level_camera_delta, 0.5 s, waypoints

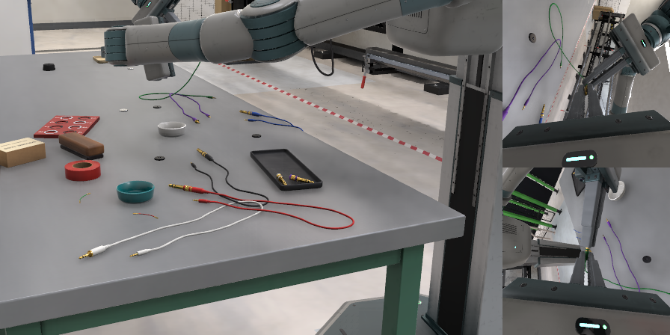R -136 244 1616, 64 63 -43, -64 75 15, 7. L -146 242 1578, 41 17 90, -23 -93 28, 8. Base. Camera 387, 0 32 95, 100 -1 0

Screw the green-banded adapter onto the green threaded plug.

R500499501500500500493 L500500501560523628499 B500501500
